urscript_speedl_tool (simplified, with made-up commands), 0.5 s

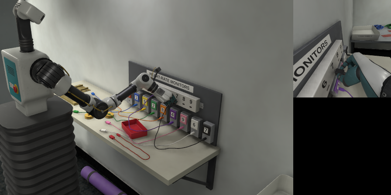R 162 766 1671, 51 74 43, 63 1 -77, 5, tips 16 33 123, 15 61 125, 7 45 63, -10 43 55, -22 42 51. Base. Camera 1829, 0 41 91, 100 -1 0

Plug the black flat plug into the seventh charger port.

speedl(in_tool([-0.004, 0.001, 0.001, 0.06, 0.64, -0.07]), a=5)
rq_move(255)
set_thumb([0.000, 0.000, 0.000])
set_index([0.000, 0.000, 0.000])
set_middle([0.000, 0.000, 0.000])
set_ring([0.000, 0.000, 0.000])
set_little([0.000, 0.000, 0.000])
set_base([0.000, 0.000, 0.000])
